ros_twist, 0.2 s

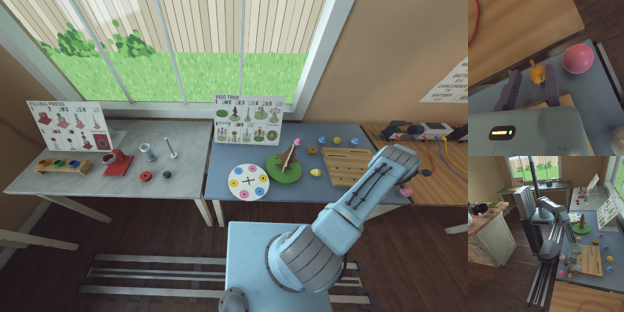R 430 -673 47, -19 -70 -69, -97 26 1, 41. Base. Head 2 53. Camera 14 187 776, 61 2 -80, 4 -100 0

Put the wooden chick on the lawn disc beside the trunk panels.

twist: {linear: {x: 0.003, y: -0.006, z: -0.053}, angular: {x: 0.00, y: 0.00, z: 0.00}}
gripper: {position: 0.041}
cmd_vel: {linear: {x: 0.000, y: 0.000}, angular: {z: 0.00}}
head: {pan: 0.00, tilt: 0.00}
